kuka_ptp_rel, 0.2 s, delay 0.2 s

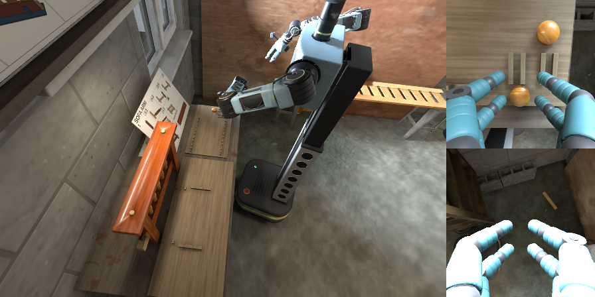R joints 84 139 -109 142 -109 46 -83, 270 -440 1021, 45 0 -89, 0 -100 0, 19, tips 18 -18 131, 19 18 131, -19 17 131, -19 -17 131. L joints 58 8 -101 86 -137 77 15, 400 -25 844, 25 7 -97, 27 -96 0, 40, tips 18 28 131, 19 -28 131, -19 -28 131, -19 28 131. Torso joints 819. Base. Camera 111 890 1742, 18 -58 -80, -93 -37 5

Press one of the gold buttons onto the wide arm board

L: PTP_REL {A1 -0.33, A2 -0.23, A3 -0.21, A4 -0.81, A5 -0.22, A6 -0.57, A7 -0.15}
L: GRIP(40.1)
